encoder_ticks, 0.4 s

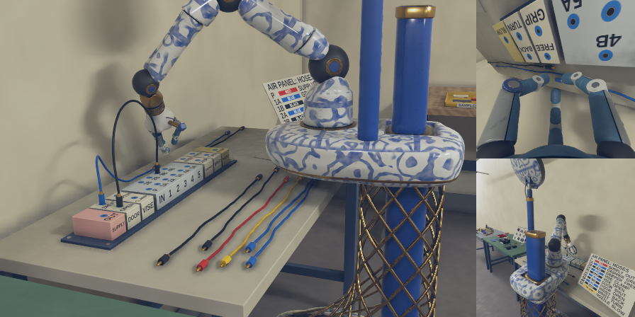R joints -24 48 -4 93 -36 56 6, 546 38 118, 4 -56 -83, 78 54 -32, 24, tips 0 -20 147, 18 10 147, -18 10 147. Torso joints 595. Base. Camera -128 1542 530, 27 -92 -27, -96 -28 -3
1781,2594,1999,3105,1633,2680,2119,24,0,-20,147,18,10,147,-18,10,147,595,0,0,2048

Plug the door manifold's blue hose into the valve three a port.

1819,2692,2032,2944,1611,2790,1900,24,0,-20,146,18,10,147,-18,10,147,595,0,0,2048
